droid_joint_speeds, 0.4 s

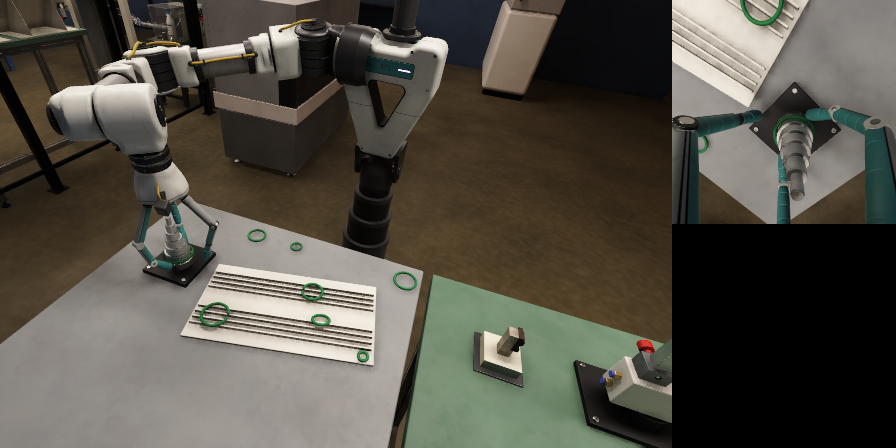R joints 80 54 -72 94 -95 95 -70, 541 -240 29, -2 6 -100, 32 -95 -7, 67, tips 0 -40 196, 35 19 195, -34 19 195. Torso joints 298. Camera 888 196 530, -73 -26 -63, -40 91 8

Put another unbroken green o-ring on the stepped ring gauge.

[0.15, 0.02, 0.07, -0.04, 0.09, 0.18, -0.04, 0.58, 0.000, -0.003, 0.004, 0.004, 0.003, 0.004, -0.003, 0.003, 0.004, 0.000]
